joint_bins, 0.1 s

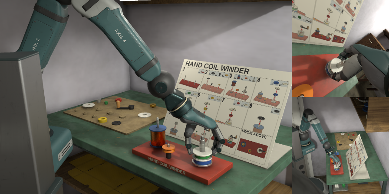R joints 86 20 124 -2 0, 114 -503 66, 0 -2 -100, 8 -100 2, 52, tips 15 12 124, 24 78 126, 7 78 125. Torso joints 608. Base. Camera -767 -462 495, 95 13 -29, 13 -99 -4

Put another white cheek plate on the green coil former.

128 128 128 128 128 148 128 126 128 128 130 128 128 130 128 128 128 128 128
